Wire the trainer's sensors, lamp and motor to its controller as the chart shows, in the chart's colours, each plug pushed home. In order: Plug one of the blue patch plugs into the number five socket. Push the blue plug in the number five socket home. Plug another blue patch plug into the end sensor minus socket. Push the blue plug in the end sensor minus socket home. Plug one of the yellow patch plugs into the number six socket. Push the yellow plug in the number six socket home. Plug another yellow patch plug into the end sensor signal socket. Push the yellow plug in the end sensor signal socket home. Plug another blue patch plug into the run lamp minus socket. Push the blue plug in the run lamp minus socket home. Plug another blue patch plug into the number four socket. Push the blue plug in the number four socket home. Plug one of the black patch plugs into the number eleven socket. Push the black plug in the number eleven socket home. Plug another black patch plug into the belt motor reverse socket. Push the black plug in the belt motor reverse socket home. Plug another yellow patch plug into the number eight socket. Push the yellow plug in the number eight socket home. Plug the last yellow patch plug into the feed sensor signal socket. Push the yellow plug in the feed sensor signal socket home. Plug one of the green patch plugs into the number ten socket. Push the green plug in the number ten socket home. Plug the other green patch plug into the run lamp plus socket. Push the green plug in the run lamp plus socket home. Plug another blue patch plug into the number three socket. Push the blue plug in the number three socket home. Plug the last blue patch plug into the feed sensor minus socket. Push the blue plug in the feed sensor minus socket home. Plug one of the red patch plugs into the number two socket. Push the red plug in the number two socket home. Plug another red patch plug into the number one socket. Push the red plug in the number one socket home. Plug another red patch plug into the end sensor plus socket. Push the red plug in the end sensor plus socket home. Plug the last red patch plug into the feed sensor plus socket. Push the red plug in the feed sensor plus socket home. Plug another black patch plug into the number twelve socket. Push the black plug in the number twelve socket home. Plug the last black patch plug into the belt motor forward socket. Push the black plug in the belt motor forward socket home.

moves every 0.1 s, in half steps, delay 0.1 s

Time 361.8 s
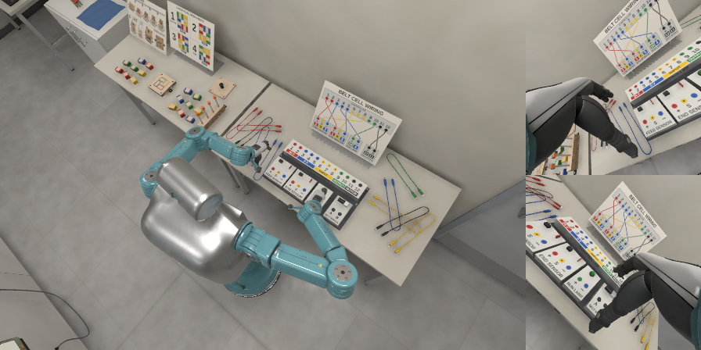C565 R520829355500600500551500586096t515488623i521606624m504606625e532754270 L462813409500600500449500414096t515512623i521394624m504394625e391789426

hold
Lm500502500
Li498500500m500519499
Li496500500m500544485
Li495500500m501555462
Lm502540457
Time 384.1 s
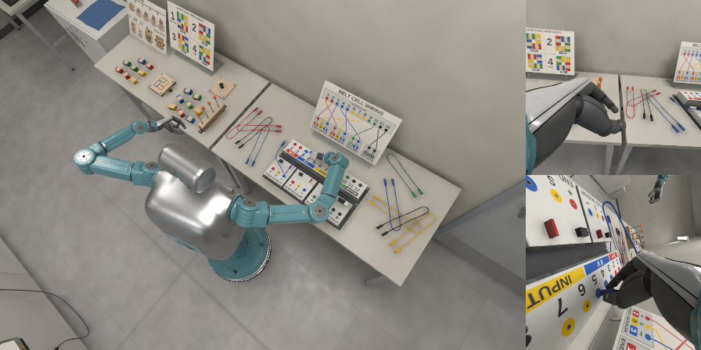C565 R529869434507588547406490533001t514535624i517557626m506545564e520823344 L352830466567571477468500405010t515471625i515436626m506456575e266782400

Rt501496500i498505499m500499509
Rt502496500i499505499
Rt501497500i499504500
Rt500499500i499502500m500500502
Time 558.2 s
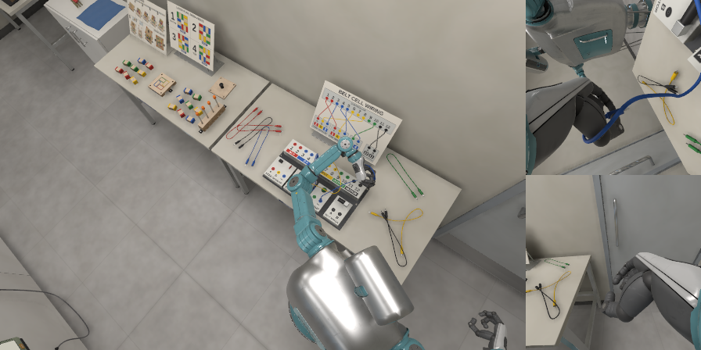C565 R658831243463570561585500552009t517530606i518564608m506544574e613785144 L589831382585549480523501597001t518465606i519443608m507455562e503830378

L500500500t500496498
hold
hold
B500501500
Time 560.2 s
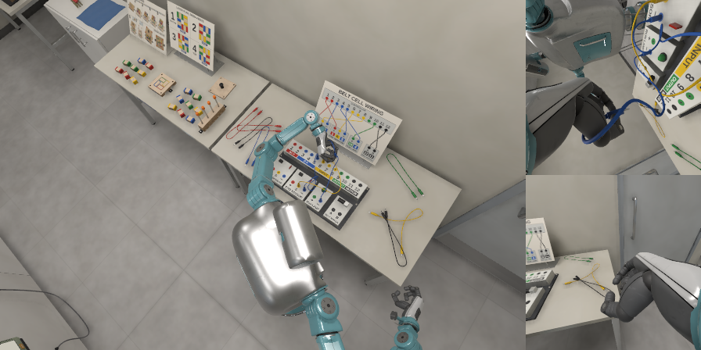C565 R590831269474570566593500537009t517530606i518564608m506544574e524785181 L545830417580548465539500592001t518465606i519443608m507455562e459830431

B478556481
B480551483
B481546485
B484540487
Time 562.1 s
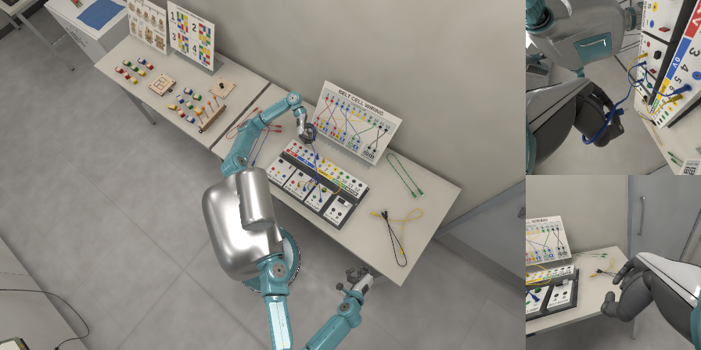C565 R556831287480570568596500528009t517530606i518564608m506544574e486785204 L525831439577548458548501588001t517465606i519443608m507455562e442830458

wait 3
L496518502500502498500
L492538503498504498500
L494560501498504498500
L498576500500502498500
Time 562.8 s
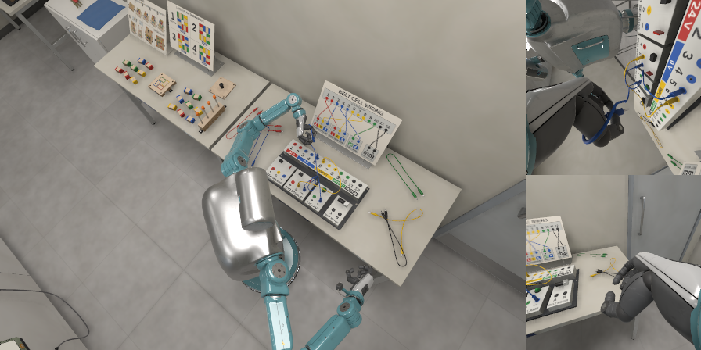C565 R556831287480570568596500528009t517530606i518564608m506544574e486785204 L524838440577547456550500587001t517465606i519443608m507455562e440833456

L500588500502500498500
L500592500504500498500
L498586500
L498576500e493518489
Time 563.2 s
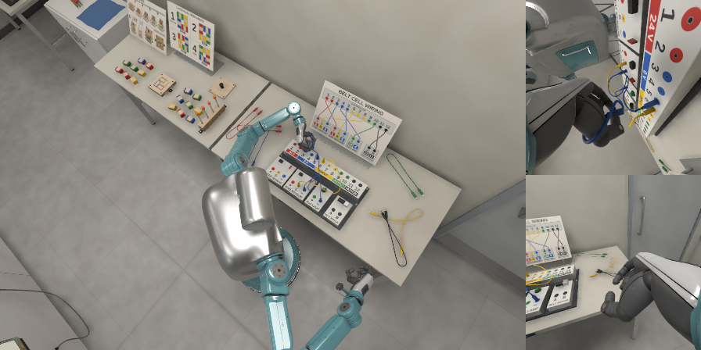C565 R556831287480570568596500528009t517530606i518564608m506544574e486785204 L524854440577546456550498586001t517465606i519443608m507455562e439838454

L500560500502500500500
L500544502
L500524500502498500500
hold
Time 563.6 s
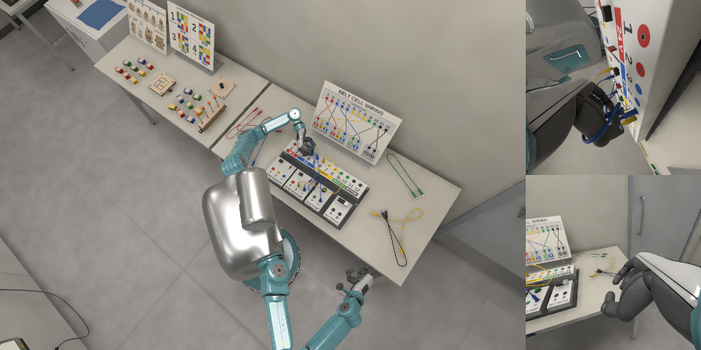C565 R556831287480570568596500528009t517530606i518564608m506544574e486785204 L524866440577547457550498587001t517465606i519443608m507455562e439842451

L500500500502500500500
hold
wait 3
L500498500
hold
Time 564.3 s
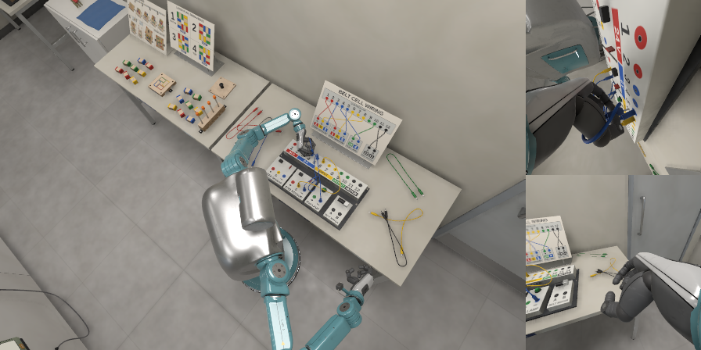C565 R556831287480570568596500528009t517530606i518564608m506544574e486785204 L524866440577547457550497587001t517465606i519443608m507455562e439841451

hold
hold
L498504500502496516500
L498506500504492531500
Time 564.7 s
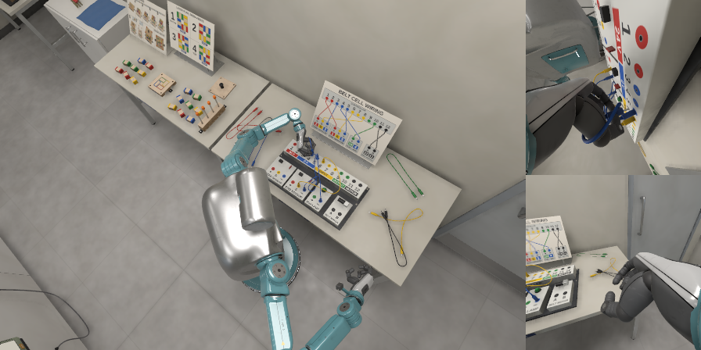C565 R556831287480570568596500528009t517530606i518564608m506544574e486785204 L524866440577548457550498587001t517465606i519443608m507455562e439841451

L498506500503494523500
L500508502501498508500
L500510500
L500510500
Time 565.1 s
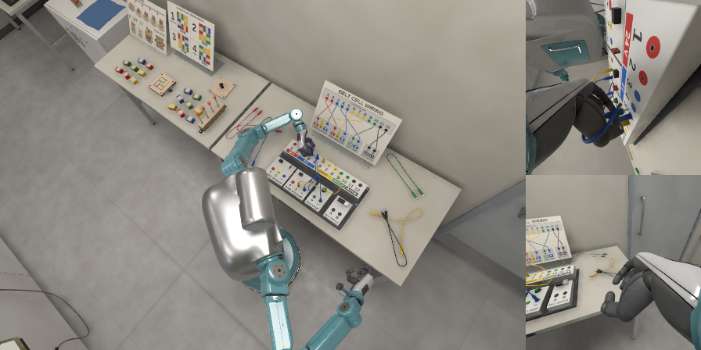C565 R556831287480570568596500528009t517530606i518564608m506544574e486785204 L524868440571558461547503588001t517465606i519443608m507455562e440840452

L500510500
L500510500
hold
hold
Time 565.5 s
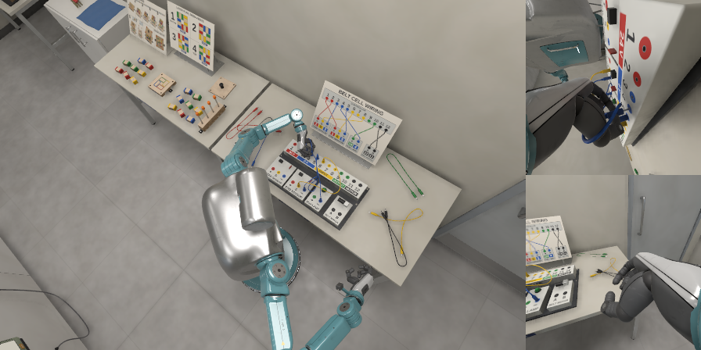C565 R556831287480570568596500528009t517530606i518564608m506544574e486785204 L524870440571558460547503588001t517465606i519443608m507455562e440841452

hold
hold
hold
L500504500
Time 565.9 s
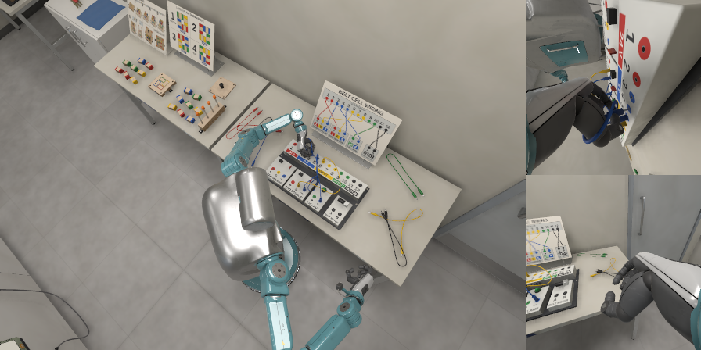C565 R556831287480570568596500528009t517530606i518564608m506544574e486785204 L524870440571558461547503588001t517465606i519443608m507455562e440841452

L500506500
L500508500
L500508500
L500508500t501494498i501506497
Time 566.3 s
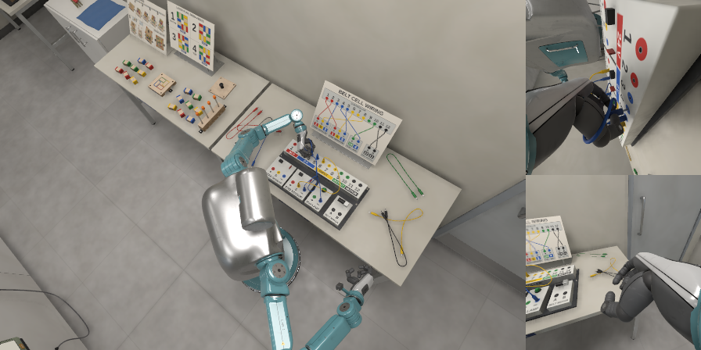C565 R556831287480570568596500528009t517530606i518564608m506544574e486785204 L524871440571558461547503588001t517465606i519443608m507455562e440841451

L500508500t502493498i501507497
L500508500t502492497i501508496
Lt502491497
Lt502490496i502510495
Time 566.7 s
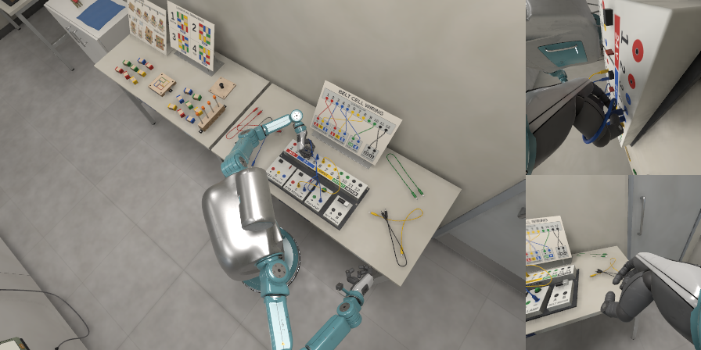C565 R556831287480570568596500528009t517530606i518564608m506544574e486785204 L523872440571558461547503588001t517465606i518443608m507455562e440841451

hold
Lt502490495i502510494
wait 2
Lt502491496i502509495m500500501
Lt502496498i501503497m500501505
Lt501502501i500497499m500502508
Lt501504502i499494500m500500506
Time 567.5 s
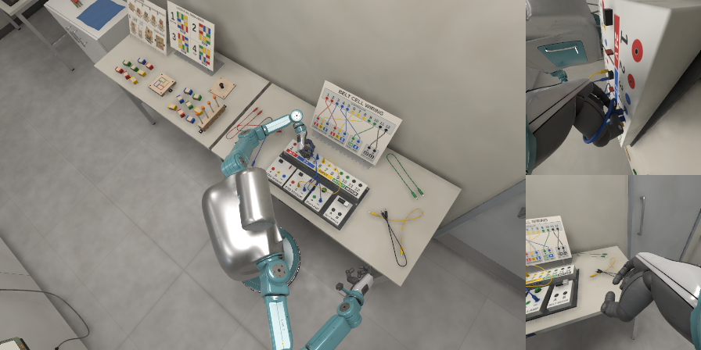C565 R556831287480570568596500528009t517530606i518564608m506544574e486785204 L523872440571558461547503588000t517465606i519443608m507456564e440841451

Lt501505502m500500506
Lm500500505
Lt500502499m500500502
Lt500500499m500500502
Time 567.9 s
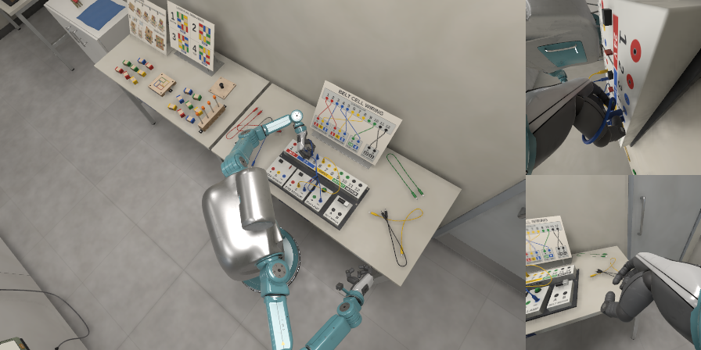C565 R556831287480570568596500528009t517530606i518564608m506544574e486785204 L523872440571558461547503588007t518469607i518437608m507457573e440841451

L500490500500500498500
L502474498499502494500
L502468498499502492500
L502476500499502490500
